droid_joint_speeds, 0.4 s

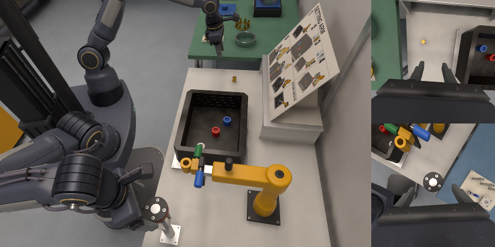R joints -52 -46 -52 102 -50 89 -24, 274 -482 316, 28 8 -96, 30 -95 1, 96. L joints -5 40 0 73 -19 59 -7, 604 197 218, 18 -7 -98, -32 -95 1, 46. Torso joints 481. Base. Camera 400 -692 884, 0 61 -79, 99 -12 -9

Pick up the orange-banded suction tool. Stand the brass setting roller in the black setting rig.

[0.00, 0.00, 0.00, 0.00, 0.00, 0.00, 0.00, 0.13, 0.28, 0.49, 0.06, -0.39, 0.03, -0.23, -0.38, 0.59, 0.000, 0.000, 0.000, 0.000]
